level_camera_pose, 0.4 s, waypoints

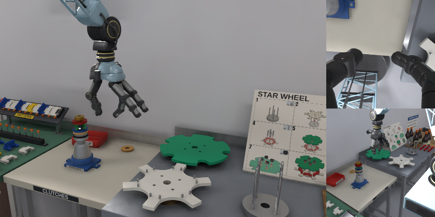R -187 327 1028, 1 100 0, 94 -1 -35, 44, tips 0 -40 175, 30 124 157, 0 27 177, -30 124 157. Base. Camera 595, 0 29 96, 100 -1 0
R453582507501600500594499465044t500500500i500500500m500500500r500500500 B500500500

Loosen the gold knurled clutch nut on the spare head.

R443584518501600500555500417048t500503501i500501500m500507501r500501500 B499500500
